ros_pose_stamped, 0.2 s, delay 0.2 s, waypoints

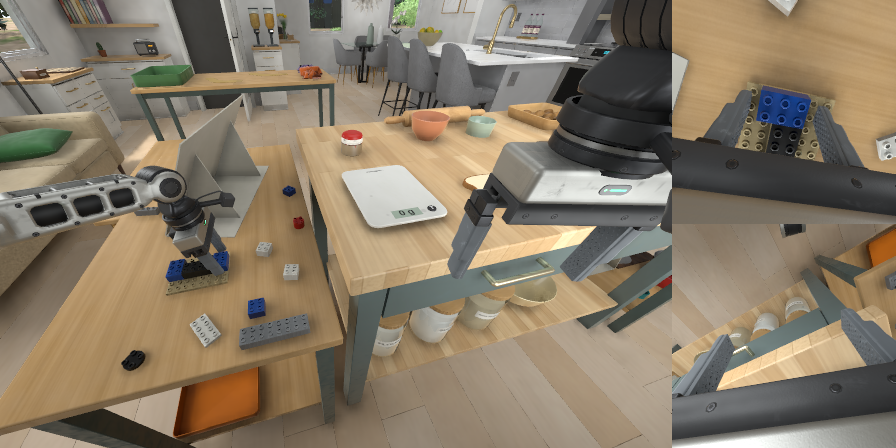R 291 -179 269, 0 0 -100, 0 100 0, 110. L 498 290 31, 4 -17 -99, -96 -28 0, 64. Base. Camera 125 2 463, 76 2 -65, 3 -100 0
right_pose: {position: {x: 0.2910, y: -0.1794, z: 0.2689}, orientation: {x: 0.000, y: 1.000, z: 0.000, w: 0.000}}
right_gripper: {position: 0.1100}
left_pose: {position: {x: 0.4980, y: 0.2902, z: 0.0308}, orientation: {x: 0.798, y: -0.596, z: 0.068, w: 0.053}}
left_gripper: {position: 0.0644}
base: {forward: 0.0000, left: 0.0000, turn_left: 0.000}

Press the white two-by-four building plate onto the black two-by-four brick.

right_pose: {position: {x: 0.2905, y: -0.1799, z: 0.2690}, orientation: {x: 0.000, y: 1.000, z: 0.000, w: 0.000}}
left_pose: {position: {x: 0.4394, y: 0.2769, z: 0.0706}, orientation: {x: 0.680, y: -0.731, z: 0.039, w: 0.039}}
left_gripper: {position: 0.0484}
